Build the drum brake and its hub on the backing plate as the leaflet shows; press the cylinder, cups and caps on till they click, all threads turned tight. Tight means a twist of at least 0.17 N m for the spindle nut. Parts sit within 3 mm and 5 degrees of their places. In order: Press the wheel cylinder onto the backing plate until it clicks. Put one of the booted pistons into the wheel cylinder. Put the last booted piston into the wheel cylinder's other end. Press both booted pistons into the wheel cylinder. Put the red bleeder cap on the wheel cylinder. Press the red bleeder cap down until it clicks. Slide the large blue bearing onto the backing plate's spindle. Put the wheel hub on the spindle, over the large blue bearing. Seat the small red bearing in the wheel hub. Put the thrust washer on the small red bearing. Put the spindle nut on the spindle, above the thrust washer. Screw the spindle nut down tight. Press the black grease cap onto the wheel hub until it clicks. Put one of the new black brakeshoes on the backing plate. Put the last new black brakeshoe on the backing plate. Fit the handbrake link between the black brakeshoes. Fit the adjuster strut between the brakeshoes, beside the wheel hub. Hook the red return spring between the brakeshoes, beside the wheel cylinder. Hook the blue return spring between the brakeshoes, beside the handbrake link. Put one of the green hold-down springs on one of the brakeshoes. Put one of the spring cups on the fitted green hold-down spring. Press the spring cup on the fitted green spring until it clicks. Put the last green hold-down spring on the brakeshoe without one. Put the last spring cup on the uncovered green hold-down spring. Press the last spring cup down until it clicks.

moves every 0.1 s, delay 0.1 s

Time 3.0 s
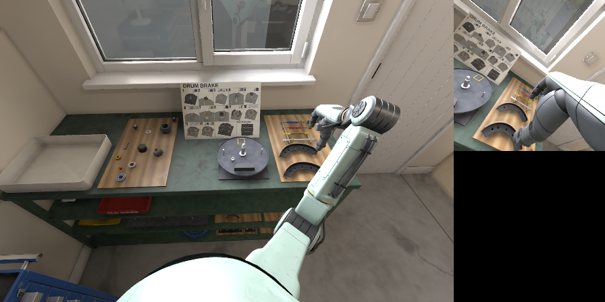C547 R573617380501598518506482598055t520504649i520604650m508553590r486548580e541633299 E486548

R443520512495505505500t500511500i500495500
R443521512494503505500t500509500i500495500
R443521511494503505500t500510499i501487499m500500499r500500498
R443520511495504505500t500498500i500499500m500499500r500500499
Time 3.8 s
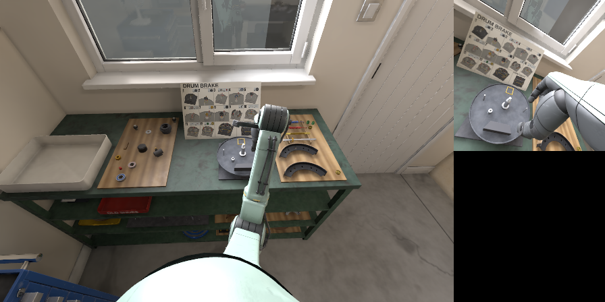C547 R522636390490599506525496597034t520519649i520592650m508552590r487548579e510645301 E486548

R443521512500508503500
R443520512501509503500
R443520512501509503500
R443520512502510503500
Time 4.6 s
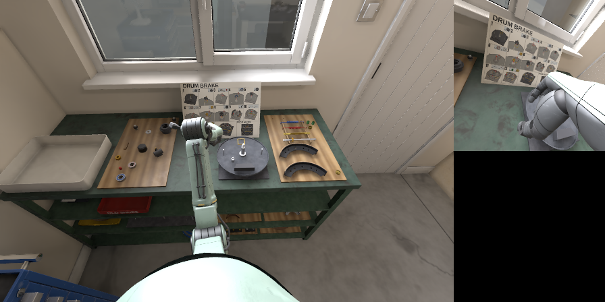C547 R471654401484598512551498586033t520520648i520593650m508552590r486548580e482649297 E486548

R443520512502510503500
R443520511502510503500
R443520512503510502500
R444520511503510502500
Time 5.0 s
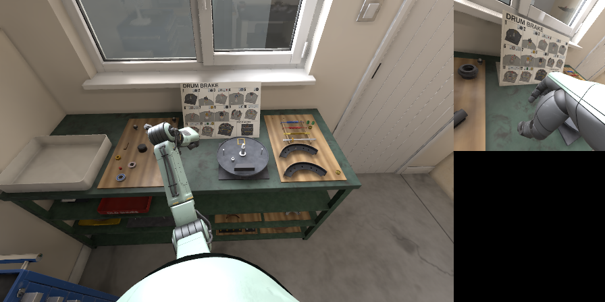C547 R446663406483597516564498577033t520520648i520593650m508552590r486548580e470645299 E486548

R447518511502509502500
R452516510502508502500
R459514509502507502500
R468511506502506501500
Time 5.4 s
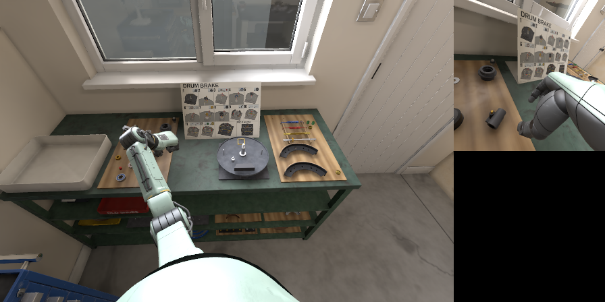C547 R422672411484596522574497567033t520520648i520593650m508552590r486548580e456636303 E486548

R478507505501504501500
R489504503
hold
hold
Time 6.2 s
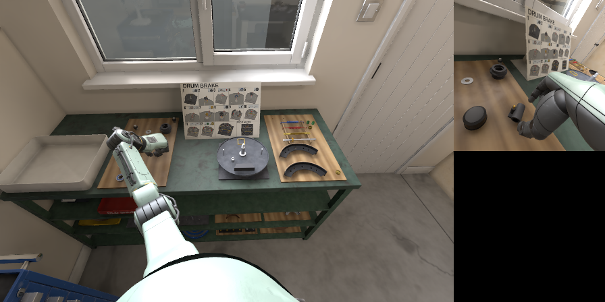C547 R412676415484596524578497562033t520520648i520593650m508552590r486548580e448627308 E486548

R497512507
R498510504
R498508503
hold
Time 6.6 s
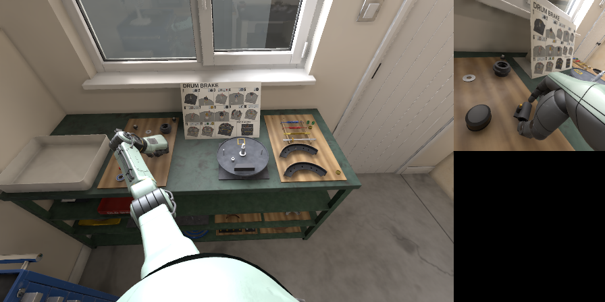C547 R410682417484596524578497562033t520520648i520593650m508552590r486548580e447623310 E486548

hold
hold
Rt500502500i500499500
Rt500505500i500496500
hold
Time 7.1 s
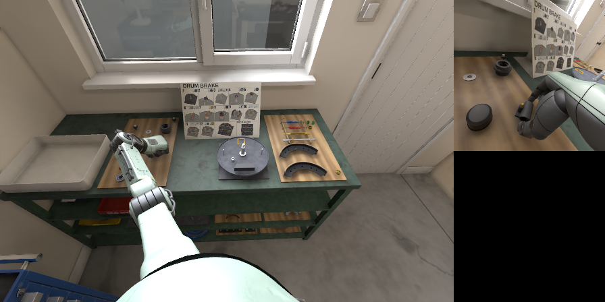C547 R410683418484596524578497562033t520520648i520593650m508552590r486548580e446622311 E486548

Rt500504500i500496500
Rt500503500i500496500
Rt500503500i500496500
Rt500503500i500496500
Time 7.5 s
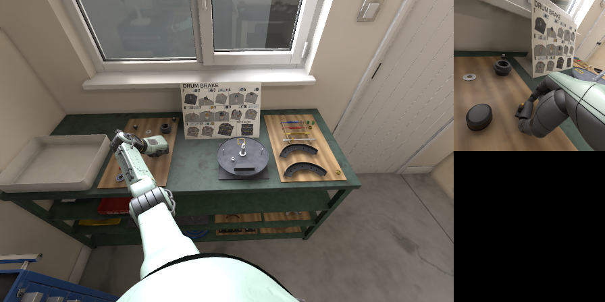C547 R410683418484596524578497562025t520526648i520587650m508552590r486548580e446622311 E486548

Rt499503500i500496500
Rt499503500i500496500
Rt500503500i500496500
Rt500504500i500496500
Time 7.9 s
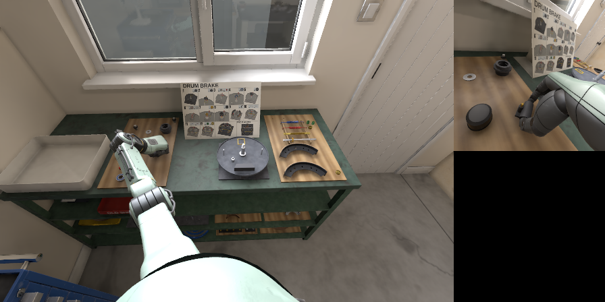C547 R410683418484596524578497562019t519529648i520583650m508552590r486548580e446622311 E486548

Rt500499500i500496500
Rt501506499i501494499m500500499r500500499
Rt502520494i503481494m500500497r500500497
Rt503534488i505469488m500499496r500500496
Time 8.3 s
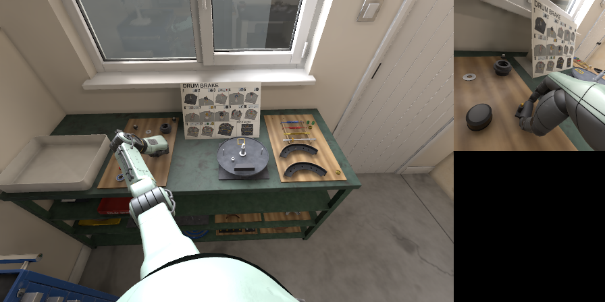C547 R410683418484596524578497562016t520531648i521580650m508552589r486548579e446622311 E486548

Rt504535487i506467487m500500496r500500496
Rt504534488m500500496r500500496
Rm500500496r500500497
Rm500500496r500501497
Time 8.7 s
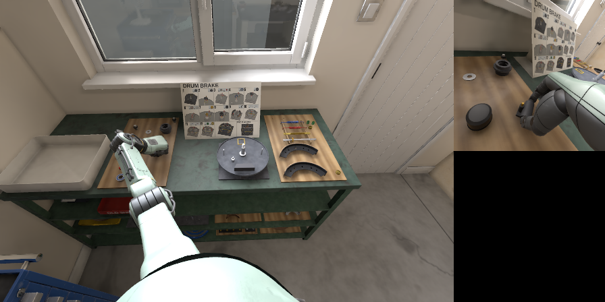C547 R410683418484596524578497562012t519534648i521578649m508552584r487548574e446622311 E486548

Rm500500496r500501497
hold
Rm500500496r500501497
hold
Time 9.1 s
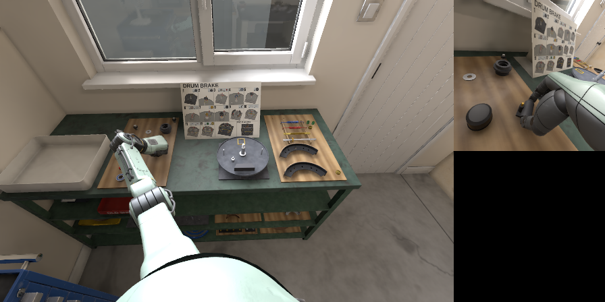C547 R410683418484596524578497562012t519534648i521578649m508552579r486549571e446622311 E486548

hold
R500499500m500502498r500501498
hold
hold
R500489500
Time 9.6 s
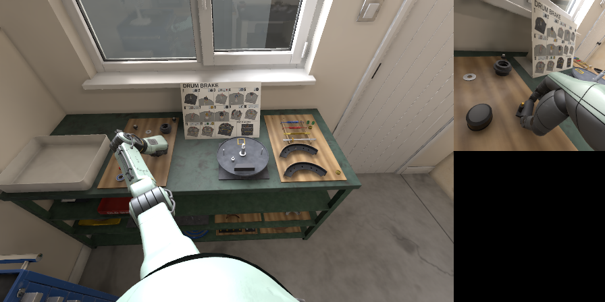C547 R410683418484596524578497562013t519534648i521578649m508554576r486551568e446622311 E486548

R502479499
R508472497500501500500
R517472493500503500500
R529478489500505500500
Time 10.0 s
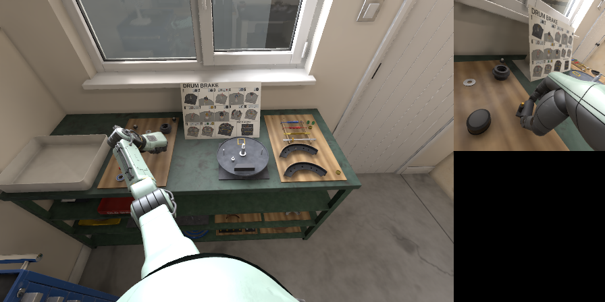C547 R411675417484596524579497562013t519534648i521578649m508554575r486551567e448624310 E486548

R541488484500506500500
R548493481500507500500
R554494479500508500500
R557494478500508500500
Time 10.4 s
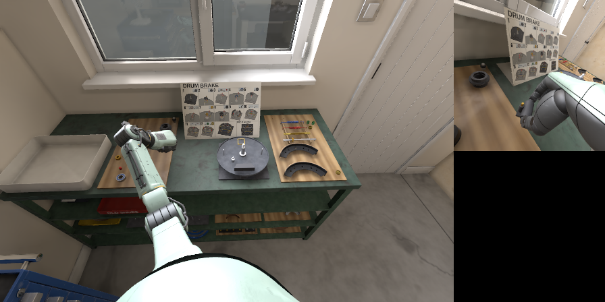C547 R428668411486595526584497555013t519534648i521578649m508554575r486551567e456635304 E486548

R558495478499509499500
R558495478499509499500
R558495478500509499500
R555495479500508499500
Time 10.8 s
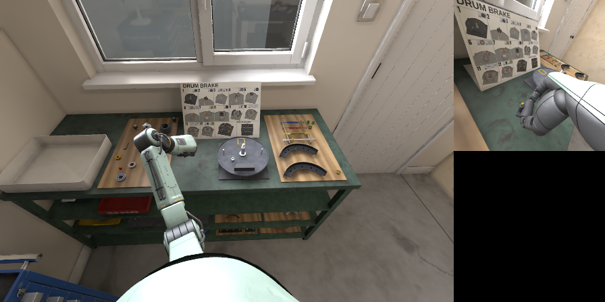C547 R453666401489595528590497544013t519534648i521578649m508554575r486551567e468646296 E486548

R551495481499507500500
R542496484499506500500
R530497488500505499500
R518498493500503499500
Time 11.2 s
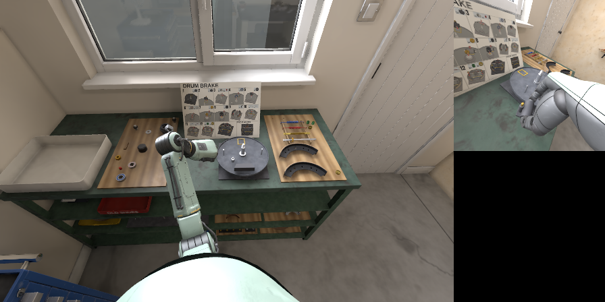C547 R474664393491595529594498535013t519534648i521578649m508554575r486551567e477651290 E486548

hold
Rt505534487r500501500
hold
hold
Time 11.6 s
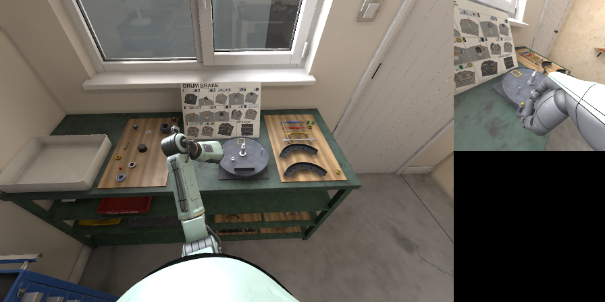C547 R479663391493596529595497532013t519534648i521578649m508554575r486551567e478652289 E486548

B504500500
B513500500
B525500500
B536500499
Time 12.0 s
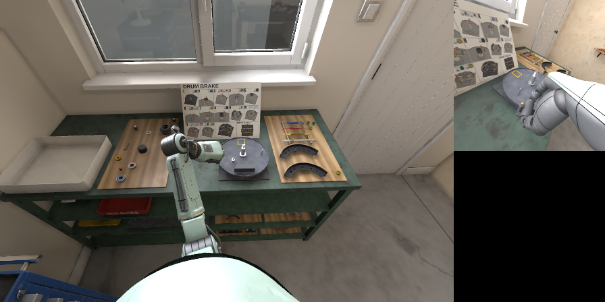C547 R479663392493595529595497532013t520534647i521578649m508554575r486552567e478652290 E486548

B545500499
B551500499
B554500499
B554500499
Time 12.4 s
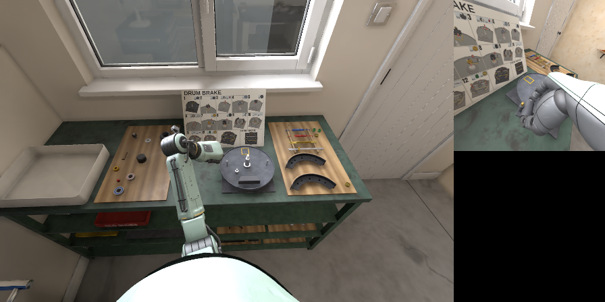C547 R479663391493596529595497532013t520534647i521578649m508554575r486552567e478652289 E486548

B551500499
B545500499
B535500499
R501498498 B524500500
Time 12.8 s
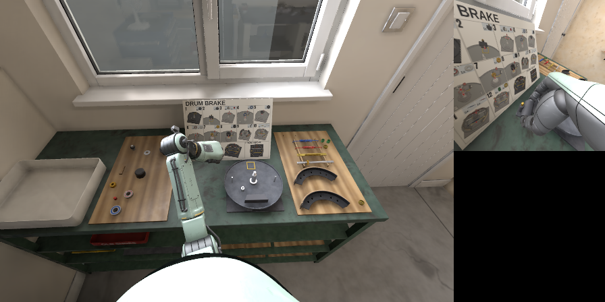C547 R479664391493596528595497532013t520534647i521578649m508554575r486552567e479652288 E486548

B512500500
hold
hold
hold
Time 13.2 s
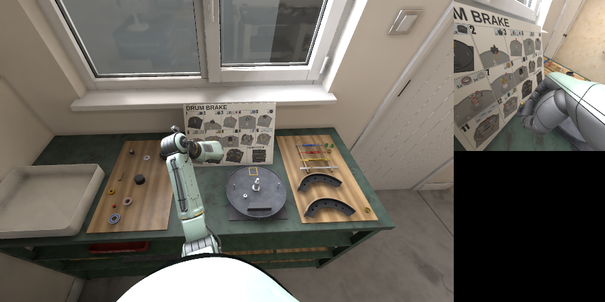C547 R479664391493596528595497532013t520534647i521578649m508554575r486552567e478652289 E486548

Rt505533488
hold
hold
hold
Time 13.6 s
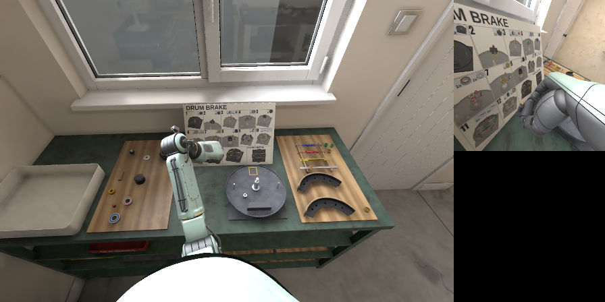C547 R479663391493596529595497532013t520534648i521578649m508554575r486552567e478652289 E486548

R510498497500502500500
R522498496501505500500
R534497494501507501500
R542495492501509501500
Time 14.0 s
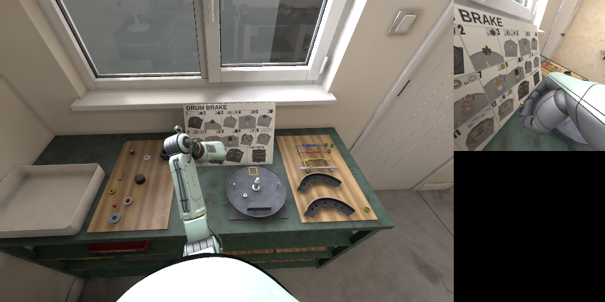C547 R484663390494595529596497529013t520534648i521578649m508554575r486552567e480653288 E486548

R548494490501510500500
R552495490501511500500
R554495490501512500500
R553496490501512500500
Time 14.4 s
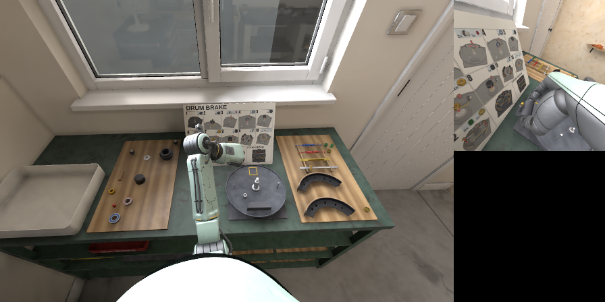C547 R504661386497595532599498514013t520534648i521578649m508554575r486552567e487654287 E486548

R546502491501510500500
R536509493501508499500
R521516496501505499500
R508518498
